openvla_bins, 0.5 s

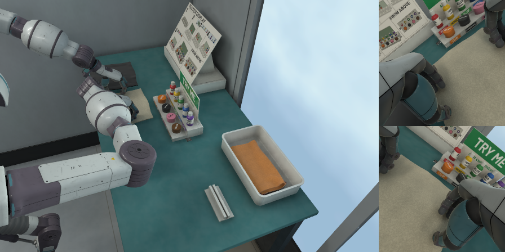R -317 -39 1364, -4 71 71, 90 -28 33, 43, tips 21 26 153, 30 89 155, 5 90 154. L -388 -175 1494, -4 70 71, -96 17 -22, 43, tips 22 -26 153, 30 -90 155, 6 -90 154. Base. Camera 968, 4 -71 -70

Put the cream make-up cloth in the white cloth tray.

128 128 128 128 128 128 96 128 128 128 128 128 128 128 128 128 128 130 131 128 128 128 93 128 128 128 128 128 128 128 128 128 128 128 128
